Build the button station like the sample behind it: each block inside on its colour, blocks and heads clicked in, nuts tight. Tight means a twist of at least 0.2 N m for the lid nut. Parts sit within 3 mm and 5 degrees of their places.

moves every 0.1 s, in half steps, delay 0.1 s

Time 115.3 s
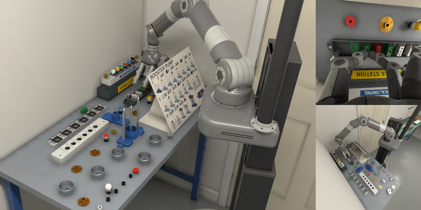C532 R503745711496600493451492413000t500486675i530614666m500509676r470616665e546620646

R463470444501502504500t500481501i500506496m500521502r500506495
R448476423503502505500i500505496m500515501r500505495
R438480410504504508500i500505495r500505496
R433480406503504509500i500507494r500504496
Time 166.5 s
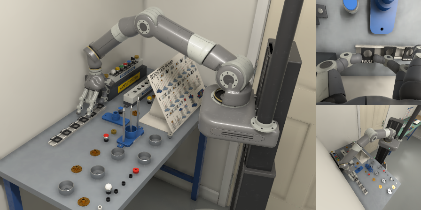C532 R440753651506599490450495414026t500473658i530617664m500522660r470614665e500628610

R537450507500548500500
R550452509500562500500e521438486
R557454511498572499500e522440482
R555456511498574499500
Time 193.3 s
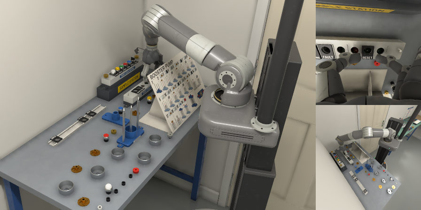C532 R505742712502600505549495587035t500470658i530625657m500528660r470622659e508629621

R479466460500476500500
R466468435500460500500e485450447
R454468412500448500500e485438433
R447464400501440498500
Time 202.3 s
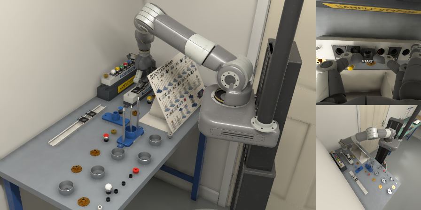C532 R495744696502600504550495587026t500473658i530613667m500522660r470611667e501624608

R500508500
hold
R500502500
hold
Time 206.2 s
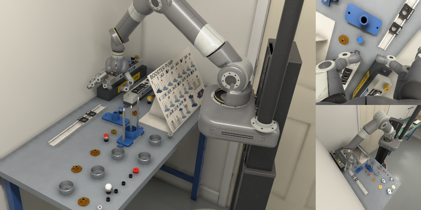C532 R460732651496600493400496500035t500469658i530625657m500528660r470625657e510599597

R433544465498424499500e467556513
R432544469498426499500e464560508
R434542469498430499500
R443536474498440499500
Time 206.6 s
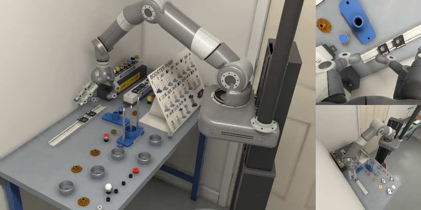C532 R445742643501600490417496445035t500469658i530625657m500528660r470625657e503611600

R454530479497450501500
R463524484499462502500
R474516490500472500500
R483510493500484500500
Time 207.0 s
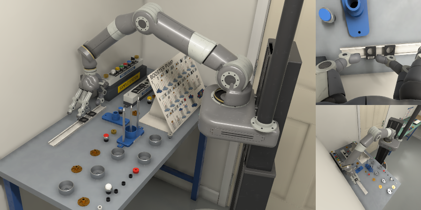C532 R435749638506599490444495417035t500469658i530625657m500528660r470625657e498622602

hold
hold
hold
hold
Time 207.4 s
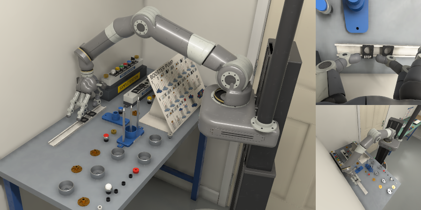C532 R433751637507599491451495413035t500469658i530625657m500528660r470625657e497625601

R500506500
R500514500500498500500
R500522500
R498524499
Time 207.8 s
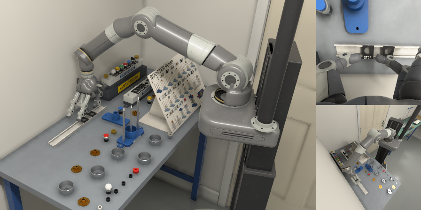C532 R433752637507599491451495413035t500469658i530625657m500528660r470625657e497626602

R500522500
R500516500
R500510500
R500506500
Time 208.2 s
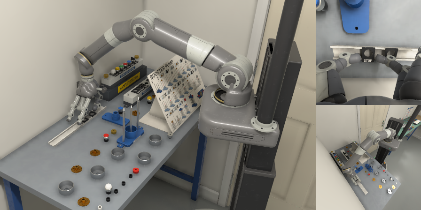C532 R433757637507599491451495413035t500469658i530625657m500528660r470625657e496629602

hold
hold
hold
Rt500505500m500494500
hold
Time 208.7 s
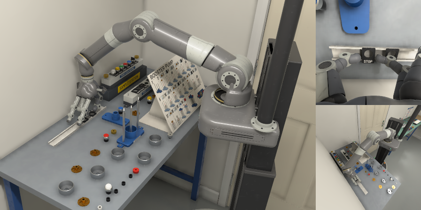C532 R433758637507599491451495413035t500469658i530625657m500528660r470625657e496630603

Rt500505500
Rt500503500m500494500
Rt500498499m500498499
Rt500500499i500497503m500496498r500496503
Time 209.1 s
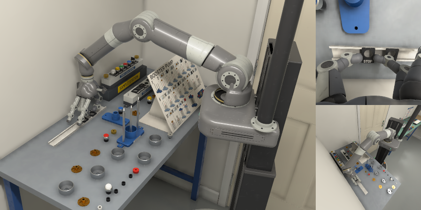C532 R433757637506599491451495413026t500473659i530625657m500523661r470625657e496630603

Ri500494505m500497498r500493506
R500498500t500503499i500494505m500497499r500493506
R500486500i500495504r500493505
R500470500500502500500i500495504r500493505
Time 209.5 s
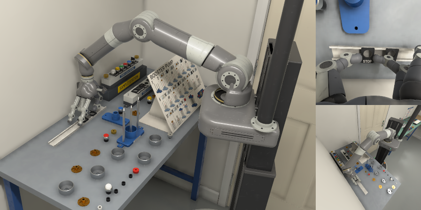C532 R433757637507599491451495413026t500472658i530619662m500522660r470618662e496630602

R511458505500512500500i500495504r500494504
R531452514500530500500
R549448526500548500500
R565450533500562500500e532432497
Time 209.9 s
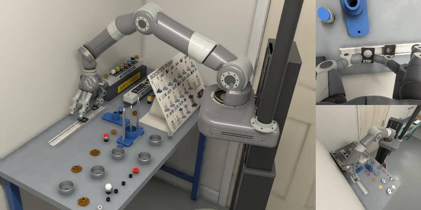C532 R437748639505599490438495422026t500473658i530614666m500522661r470612667e499622602

R572452537500570500500e535434496
R574452540498574499500e535440496
R571450541498574499500
R569450542498574499500
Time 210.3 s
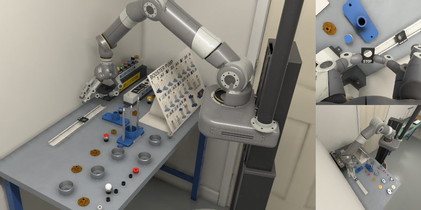C532 R452737648498599489406495465026t500473658i530614666m500522661r470611667e506607601

R567452542498574499500
R565452545501574498500
R564456549501574498500
R560462550498572499500
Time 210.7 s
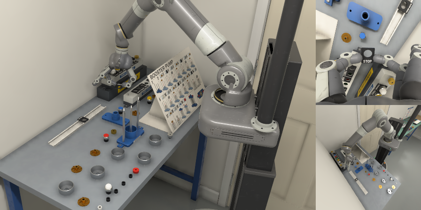C532 R467726658493599492403494522026t500473658i530614666m500522661r470611667e514596600

R557474551498572499500
R554490555501574498500e499500497
R551502558501574498500e491510501
R549510559500572500500e488518511
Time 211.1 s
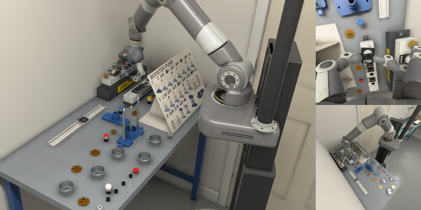C532 R479722669489599497430495571026t500473658i530614666m500522661r470611667e517593599

R549520563500574500500
R547528565500574500500
R542536566500574500500
R539540569502574501500
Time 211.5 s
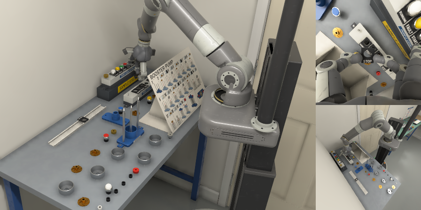C532 R490727684489599502479496598026t500473658i530614666m500522661r470611667e514598603

R538542566502570501500
R535540563502564501500
R529536555502556501500
R524532545502548501500
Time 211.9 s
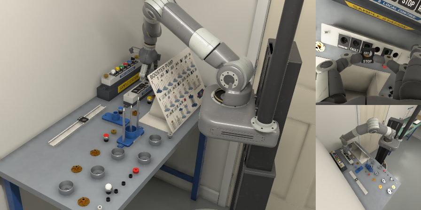C532 R498736698492599507531496595026t500473658i530614666m500522661r470611667e509611610

R516530530500534500500e485544514
R508526515500516500500
R502520507503504499500
R502512501
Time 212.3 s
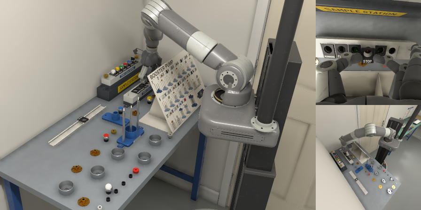C532 R500742704494599509550496586026t500473658i530614666m500522661r470611667e506620614

R500506500502500501500
R500502500
hold
hold
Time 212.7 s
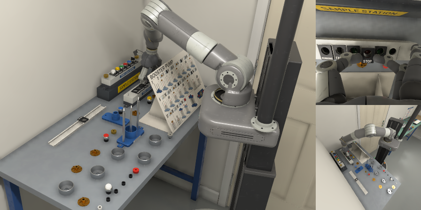C532 R501743704494599510550495586026t500473658i530614666m500522661r470611667e506621614

hold
R498504499
R497508501500502500500
R497510501
R500510500
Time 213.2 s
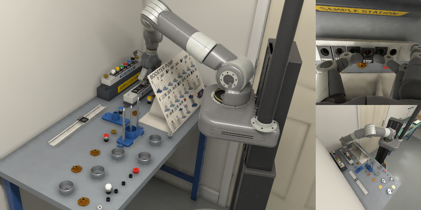C532 R500744704494599510551495586026t500473658i530614666m500522661r470611667e506622614

R503508499
R502506501
hold
hold
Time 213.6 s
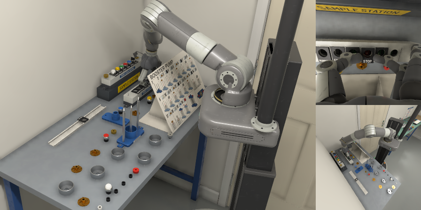C532 R500746704494599510551495586026t500473658i530614666m500522661r470611667e506623615

hold
Rt500501499m500498499
R499500497t500500501m500499500
Rt500498500m500502500
Rt500497500m500503500
Rt500495500m500505500
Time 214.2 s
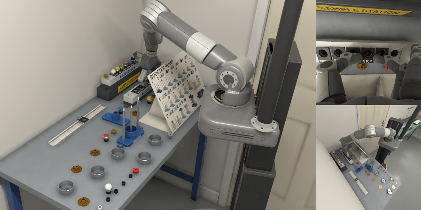C532 R500746704494599510551495586026t500473658i530614666m500522661r470611667e505623615

hold
Rt500496500
hold
Rt500497500
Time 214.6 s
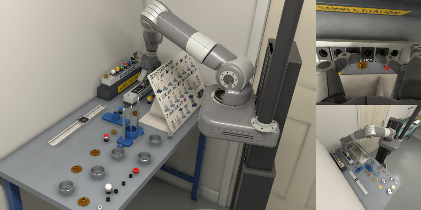C532 R500746704494599510551495586035t500468658i530614666m500527661r470611667e505623615

hold
R500498500
R500496500
R500488500t500501501i500503498m500502500r500503498
R502478501t500503500i500507495r500508494
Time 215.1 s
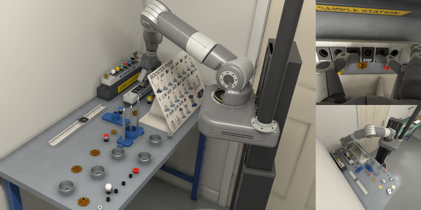C532 R500746704494599510551495586037t500466658i530614666m500527661r470611667e506623615

R499468496500496500500i500508493m500501499r500510493
R495464490500490500500t500503500r500509493
R485464474500476500500i500505496r500506495
R475466452498458499500
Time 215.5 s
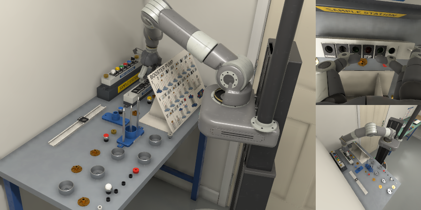C532 R500740703493599510548495588036t500469658i530618663m500528660r470621660e506618613

R468466436498442499500
R461462423501432498500i500505496r500501499
R455460417501426498500
R451460416498422499500e521446460
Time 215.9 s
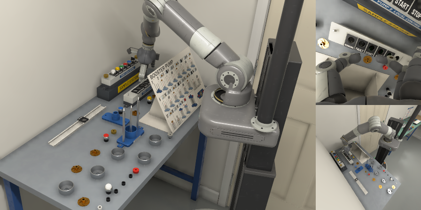C532 R493732690490599506509494599035t500470658i530622659m500528660r470624657e510605606

R450464419498422499500
R448474423498424499500
R444486424498422499500
R442496425499422497500
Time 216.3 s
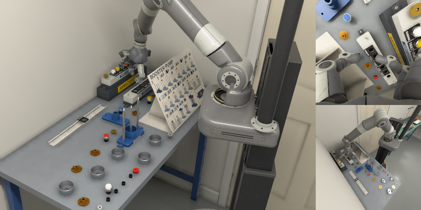C532 R482724672488599500451494587035t500470658i530625657m500528660r470624657e515594598

R440506429499424497500
R436518430498424499500
R433530433499424502500
R432540437500424500500e473530500
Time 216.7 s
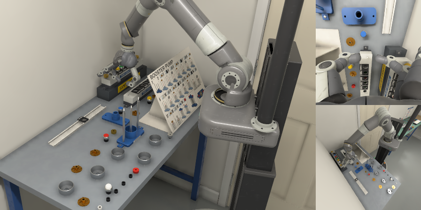C532 R469725656491599494411495544035t500470658i530625657m500528660r470624657e515593596

R429546440500424500500e465542499
R425548439500422500500
R422546442500422500500
R419544445499424502500
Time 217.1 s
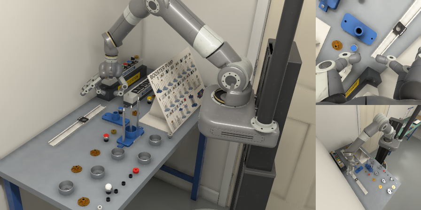C532 R453735642497599490401495486035t500470658i530625657m500528660r470624657e508602595

R422544448499428502500
R427542452500430500500
R433536458500438500500
R444530466499450502500
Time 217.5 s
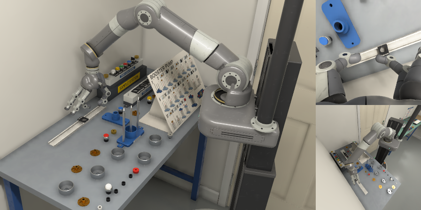C532 R436745630504599489424496435035t500470658i530625657m500528660r470624657e499615596

R458524474501462503500
R470516480501472503500
R481508488499484502500
hold
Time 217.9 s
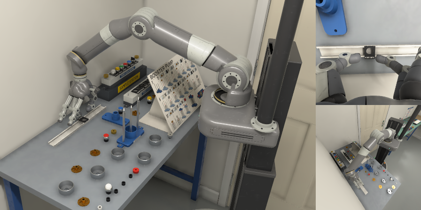C532 R426750624506599491448496414035t500470658i530625657m500528660r470624657e495625594

R499500502500500500500
hold
hold
R500508500
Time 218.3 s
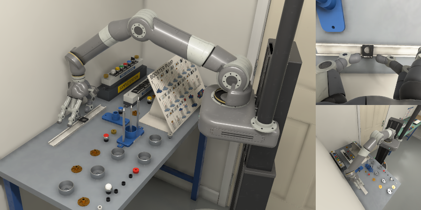C532 R425750624506599491451495413035t500470658i530625657m500528660r470624657e494626595

R499516502500498500500
R501524503
R500524500
R500520500
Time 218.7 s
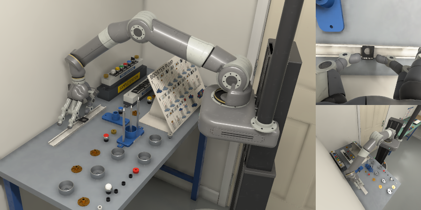C532 R425754624507599491451495413035t500470658i530625657m500528660r470624657e493628595

R500516500
R500510500
R500506500
hold
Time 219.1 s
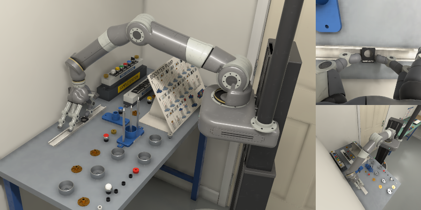C532 R425757624507599491451495413035t500470658i530625657m500528660r470624657e493631595

hold
hold
Rt500505499m500495500
hold
Rt500505500
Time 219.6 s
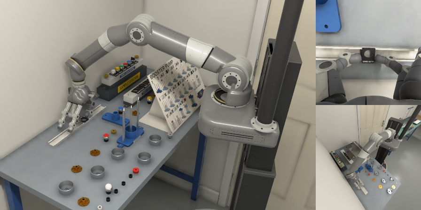C532 R425758624507599491451495413031t500471658i530625657m500526660r470624657e493631596

Rm500495500
Rt500502500m500495500
Rt500499499i500499501m500498499r500499501
Ri500495504m500497498r500495505
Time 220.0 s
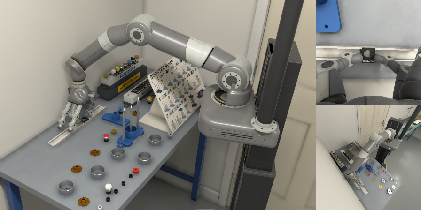C532 R425758624506599491451495413026t500474659i530625657m500523661r470624657e493631595

Rt500502499i500493506m500496498r500493506
Ri500493506r500493506
R500496500i500493506
R500486500i500495504r500496503
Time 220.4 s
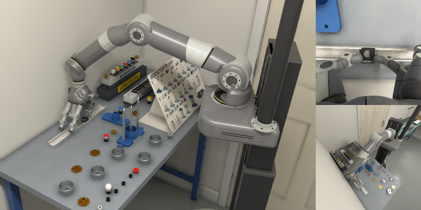C532 R425758624507599491451495413026t500473658i530618663m500523660r470618663e493631595

R502470501i500498501
R514458510500512500500i500501499r500497502e511462493
R534452525500530500500r500497502
R557448539500546500500
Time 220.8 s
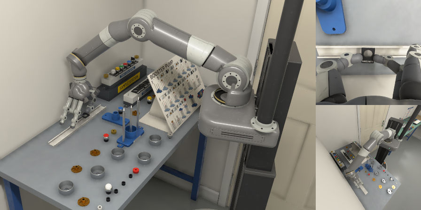C532 R427751625506599491445495416026t500473658i530612668m500523660r470614666e494626595

R577448555500562500500r500497502
R587448563498572499500
R587448565498574499500
R586450567500574500500
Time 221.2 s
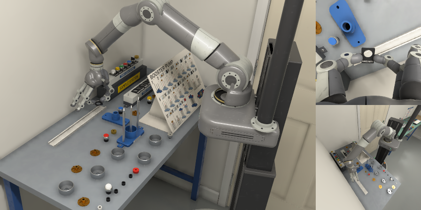C532 R444739638500599489413495452026t500473658i530613667m500523660r470611667e503610597

R586450567500574500500e539448502
R584448568498574499500
R579448570499574497500
R577456574499574497500
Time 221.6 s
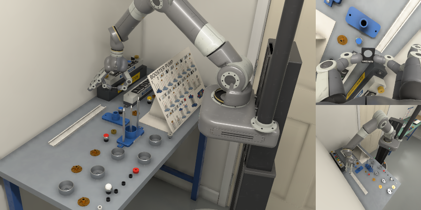C532 R462728652493599491400494507026t500473658i530613667m500523660r470611668e512597598

R575464576499574497500
R572478577500574500500
R567496580500572500500
R567510581500574500500
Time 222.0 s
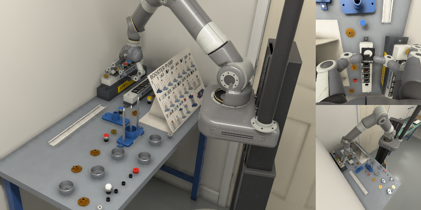C532 R478721669489599495420495560026t500473658i530613667m500523660r470611668e518593601

R564518585501574498500e487530527
R561524588501574498500e482540532
R556532589500574500500e484550539
R556538591502574501500e486556544
